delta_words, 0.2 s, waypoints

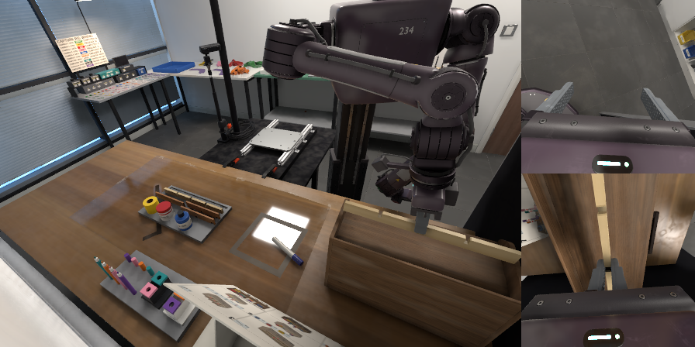R 305 429 346, 12 99 -7, 49 0 87, 9. L 624 853 833, 68 72 14, 54 -36 -77, 110. Base. Camera 1576, -6 60 80, 100 10 0

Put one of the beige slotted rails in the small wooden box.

R down 7 tipaway 0 close 9 L left 1 up 1 ccw 1 B500500500
